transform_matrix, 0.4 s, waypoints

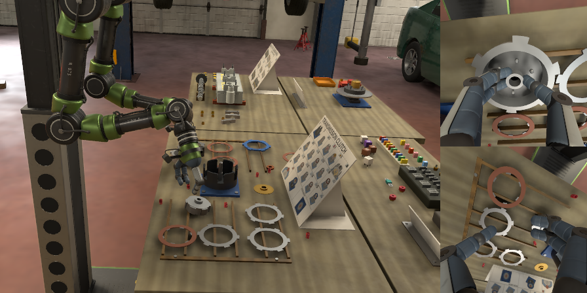R 376 -280 984, 0 0 -100, -50 86 0, 52, tips 0 -35 133, 12 34 134, -12 34 134. L 335 252 854, 0 0 -100, 17 99 0, 18, tips 0 22 144, 12 -11 146, -12 -16 145. Base. Camera 419 -1490 1650, 3 92 -40, 100 -1 5
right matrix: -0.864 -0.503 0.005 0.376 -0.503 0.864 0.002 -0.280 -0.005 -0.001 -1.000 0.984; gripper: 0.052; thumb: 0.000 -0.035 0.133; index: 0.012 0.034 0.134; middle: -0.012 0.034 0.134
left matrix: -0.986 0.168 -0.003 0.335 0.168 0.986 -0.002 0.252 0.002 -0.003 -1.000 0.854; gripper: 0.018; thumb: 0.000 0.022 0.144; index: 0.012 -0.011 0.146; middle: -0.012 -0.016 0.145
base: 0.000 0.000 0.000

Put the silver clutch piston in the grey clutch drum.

right matrix: -0.864 -0.503 0.005 0.376 -0.503 0.864 0.002 -0.280 -0.005 0.000 -1.000 0.984; gripper: 0.053; thumb: 0.000 -0.036 0.133
left matrix: -0.986 0.168 -0.003 0.340 0.168 0.986 0.000 0.246 0.003 -0.001 -1.000 0.890; gripper: 0.003; thumb: 0.000 0.003 0.137; index: 0.012 0.004 0.139; middle: -0.012 -0.001 0.140
base: 0.001 0.000 0.000
